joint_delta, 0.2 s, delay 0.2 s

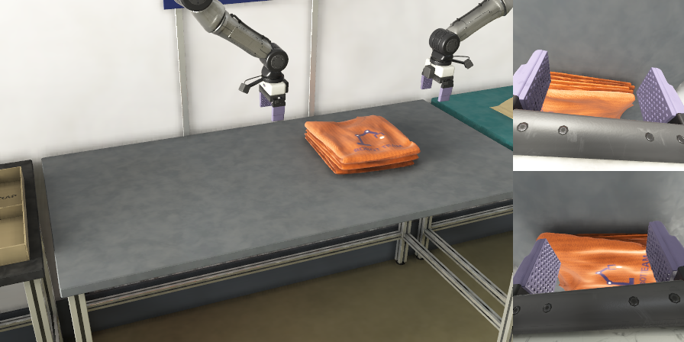R joints -7 57 -90 121 -13 -64 5, 3 -255 997, 8 0 -100, -100 -1 -8, 94. L joints -13 66 -77 120 -7 -53 -1, 40 320 999, 8 0 -100, 100 1 8, 94. Torso joints 710. Base. Camera -1644 966 1718, 84 -30 -46, -34 -94 -1

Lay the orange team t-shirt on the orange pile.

R553518510508618515439500 L568516503495648510416500
